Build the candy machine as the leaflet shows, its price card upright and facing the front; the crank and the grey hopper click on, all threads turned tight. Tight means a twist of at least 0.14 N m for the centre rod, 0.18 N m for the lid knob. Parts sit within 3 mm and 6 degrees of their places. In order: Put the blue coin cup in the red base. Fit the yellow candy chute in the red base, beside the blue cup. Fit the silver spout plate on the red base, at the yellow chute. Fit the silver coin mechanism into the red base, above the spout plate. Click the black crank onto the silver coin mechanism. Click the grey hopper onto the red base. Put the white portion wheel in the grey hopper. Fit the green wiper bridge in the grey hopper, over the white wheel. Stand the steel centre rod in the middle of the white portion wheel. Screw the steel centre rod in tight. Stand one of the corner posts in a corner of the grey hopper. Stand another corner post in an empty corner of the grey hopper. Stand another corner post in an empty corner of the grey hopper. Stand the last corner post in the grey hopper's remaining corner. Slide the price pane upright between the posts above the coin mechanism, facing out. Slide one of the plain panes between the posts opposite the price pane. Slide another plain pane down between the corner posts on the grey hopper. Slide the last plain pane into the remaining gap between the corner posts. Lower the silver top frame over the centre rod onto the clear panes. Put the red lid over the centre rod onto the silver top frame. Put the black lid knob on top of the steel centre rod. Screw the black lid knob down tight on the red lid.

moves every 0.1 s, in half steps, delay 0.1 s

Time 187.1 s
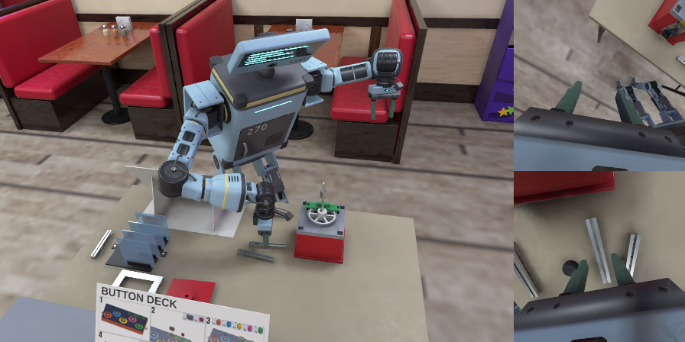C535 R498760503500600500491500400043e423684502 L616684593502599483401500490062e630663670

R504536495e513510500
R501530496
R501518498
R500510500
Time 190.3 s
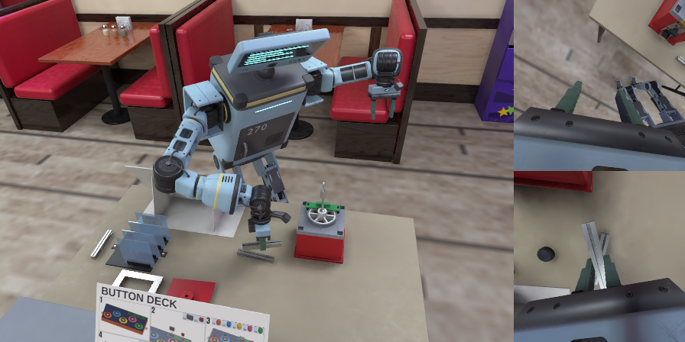C535 R493752487499600499514499401017e420678502 L616684593502599483401500490062e630663670

R475530430500470500500
R481534443500474500500
R488530462499480502500
R493522478498488499500
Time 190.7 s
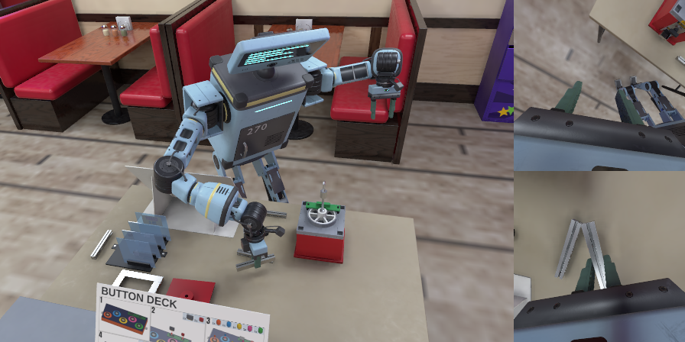C535 R488758471499600500536500407017e421680502 L616684593502599483401500490062e630663670

R497510490498494499500
hold
R500500500
R500500500
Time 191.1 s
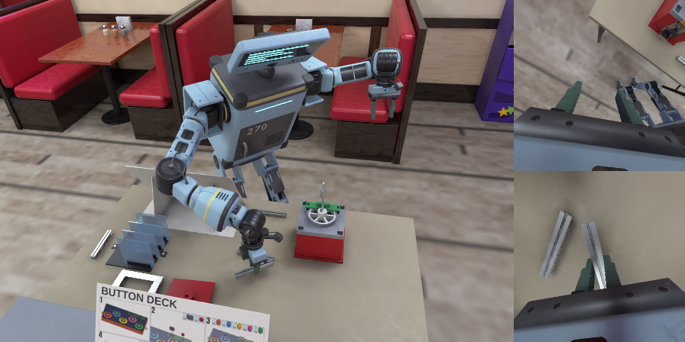C535 R487761468499600499541499409017e422681502 L616684593502599483401500490062e630663670

hold
R500504500
R500510500
R500518500
R501522503
